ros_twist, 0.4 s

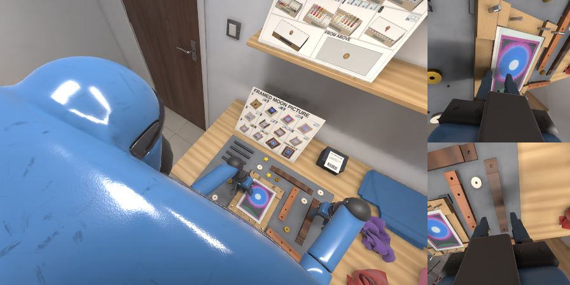R 466 -238 122, 0 0 -100, 10 -100 0, 50. L 365 69 56, 3 -48 -88, 9 -87 48, 30. Base. Camera 79 46 932, 38 35 -86, 68 -74 0

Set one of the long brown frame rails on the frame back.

right_twist: {linear: {x: 0.000, y: 0.000, z: 0.000}, angular: {x: 0.00, y: 0.00, z: 0.00}}
right_gripper: {position: 0.050}
left_twist: {linear: {x: -0.005, y: 0.040, z: 0.028}, angular: {x: 0.09, y: 0.00, z: 0.00}}
left_gripper: {position: 0.030}
cmd_vel: {linear: {x: 0.000, y: 0.000}, angular: {z: 0.000}}
